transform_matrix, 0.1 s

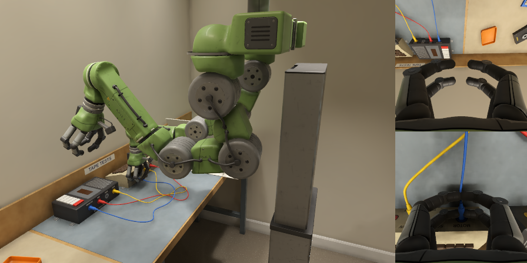R 602 -139 28, 0 0 -100, 0 100 0, 0, tips 19 -6 130, 18 5 130, -18 10 129, -18 -10 129. L 503 256 343, 42 6 -90, -1 100 6, 20, tips 19 18 131, 18 -18 131, -18 -18 130, -18 18 131. Base. Camera -172 844 660, 40 -86 -31, -91 -42 -2
right matrix: -1.000 0.001 0.003 0.602 0.001 1.000 0.002 -0.139 -0.003 0.002 -1.000 0.028; gripper: 0.000; thumb: 0.019 -0.006 0.130; index: 0.018 0.005 0.130; middle: -0.018 0.010 0.129; ring: -0.018 -0.010 0.129
left matrix: -0.906 -0.007 0.424 0.503 0.021 0.998 0.061 0.256 -0.423 0.064 -0.904 0.343; gripper: 0.020; thumb: 0.019 0.018 0.131; index: 0.018 -0.018 0.131; middle: -0.018 -0.018 0.130; ring: -0.018 0.018 0.131
base: 0.000 0.000 0.000

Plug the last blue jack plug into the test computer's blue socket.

right matrix: -1.000 0.002 -0.003 0.599 0.002 1.000 0.004 -0.138 0.003 0.004 -1.000 0.027; thumb: 0.019 0.012 0.115; index: 0.018 -0.022 0.106; middle: -0.018 -0.016 0.108; ring: -0.018 0.016 0.108
left matrix: -0.907 -0.007 0.422 0.507 0.021 0.998 0.061 0.256 -0.421 0.064 -0.905 0.342; thumb: 0.019 0.017 0.131; middle: -0.018 -0.018 0.131
base: 0.001 0.000 0.000
